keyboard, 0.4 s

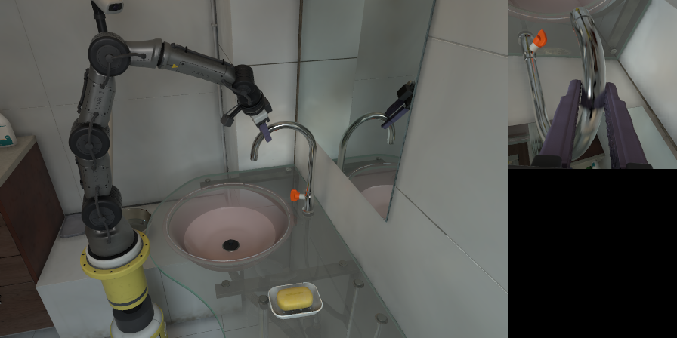R 26 424 935, 24 82 52, -43 -39 81, 23. Camera 1516, -1 50 86, 100 2 0

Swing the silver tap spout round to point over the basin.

> d2 r1 s14 q6 x5
